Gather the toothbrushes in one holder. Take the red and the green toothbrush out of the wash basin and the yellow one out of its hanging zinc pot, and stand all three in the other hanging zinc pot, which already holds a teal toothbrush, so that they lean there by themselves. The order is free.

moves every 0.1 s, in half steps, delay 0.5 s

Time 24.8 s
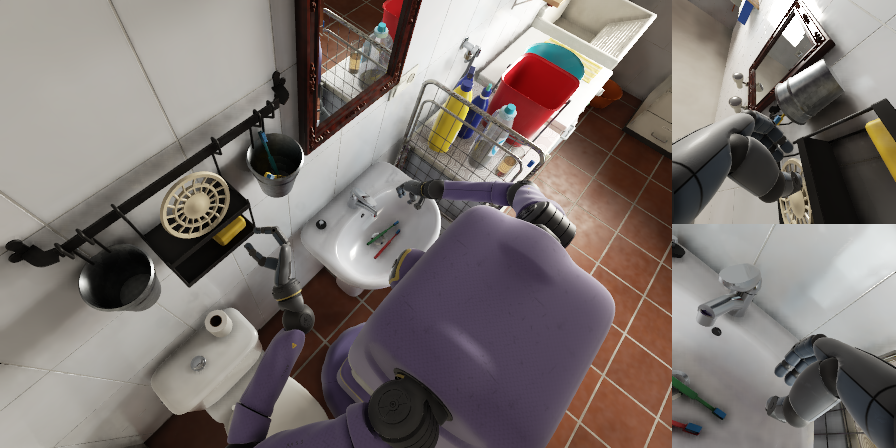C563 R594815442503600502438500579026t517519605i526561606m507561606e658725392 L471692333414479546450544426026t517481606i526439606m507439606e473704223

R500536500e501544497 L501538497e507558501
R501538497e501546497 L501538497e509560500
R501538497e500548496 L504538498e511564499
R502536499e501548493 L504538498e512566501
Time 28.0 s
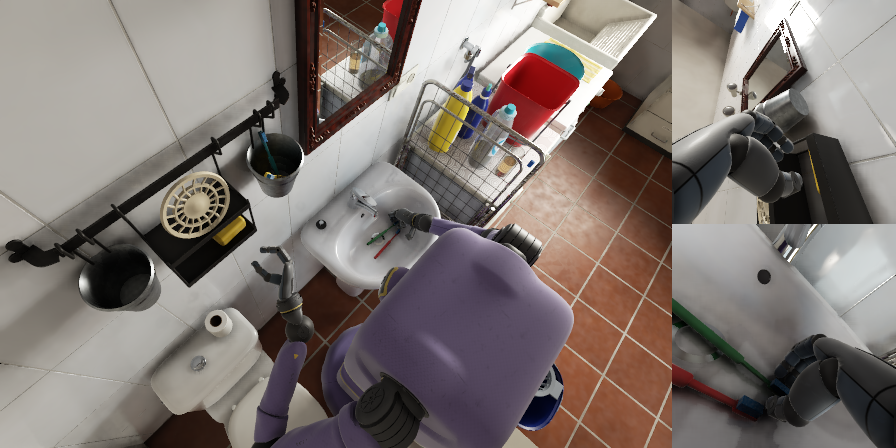C563 R594858437495599513437487577023t517520606i526558606m507558606e652771374 L471718332414479546450544426026t517481606i526439606m507439606e482749223

Rt500503500i500496500m500496500
Rt500504500i500495500m500495500
Rt500502499i500499499m500499499
Rt500507498i500496498m500498499
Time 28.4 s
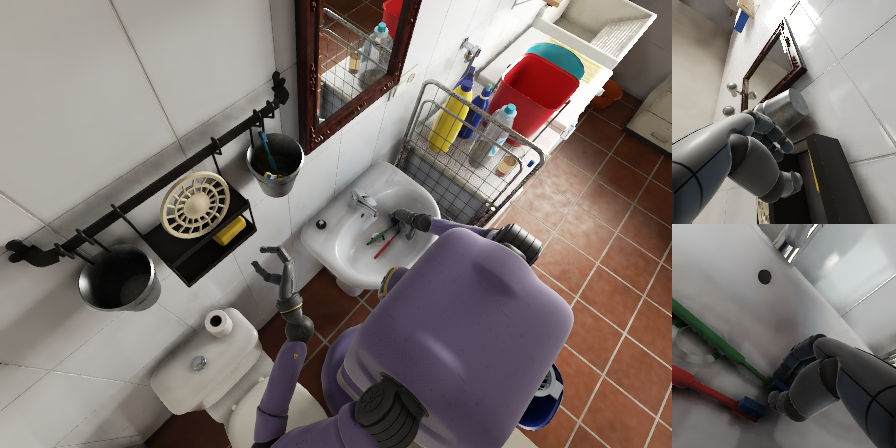C563 R594859437495599513437487577011t517527605i526553606m507553606e652771374 L471718333414479546450545426026t517481606i526439606m507439606e482749223

Rt501513495i500492496m500497498
R506500499t501514495i500491496m500495498
R507486496i500490496
R506468495
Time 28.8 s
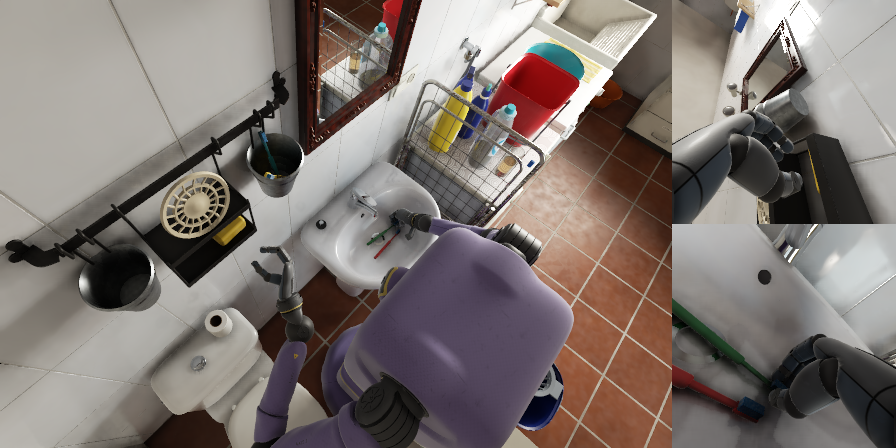C563 R593858437495599513437487577006t517528606i526550607m507550607e652771374 L471718333414479546450545426026t517481606i526439606m507439606e482749223

R506444495t501509497i500493497m500496499
R505426493t501508498m500497499
R505414491
R506406490
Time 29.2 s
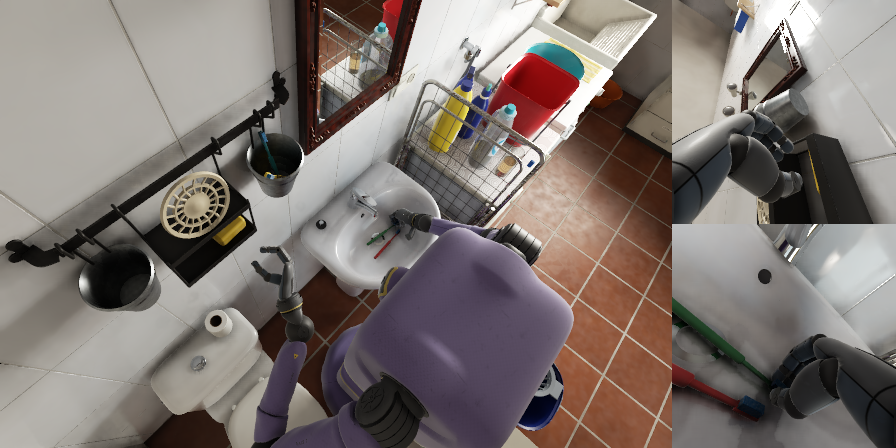C563 R594858436495599512437488577004t517530605i526550606m507550606e652771375 L471718333414479546450544426026t517481606i526439606m507439606e482749223

R507402492
R508400494t501511497e549438532
R508398494t501510497e543432534
R509398496t501511497e539432530
